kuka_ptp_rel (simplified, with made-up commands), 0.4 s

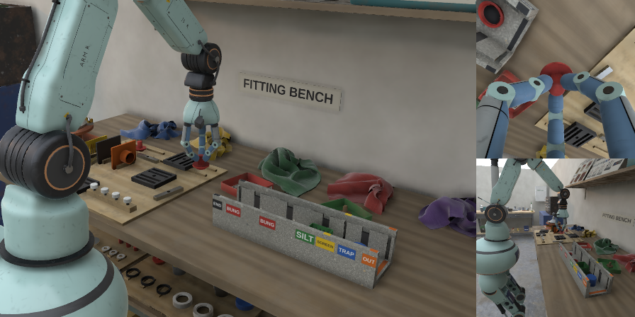R joints -1 15 114 0 46 -96, 424 7 165, -1 0 -100, -12 99 0, 12, tips 0 -13 146, 13 7 146, -12 7 146. Torso joints 305. Base. Camera -448 -728 616, 76 54 -37, 59 -81 2

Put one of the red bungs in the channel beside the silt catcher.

PTP_REL {A1 13.86, A2 1.95, A3 -4.50, A4 1.65, A5 2.67, A6 -11.42}
GRIP(0.0)
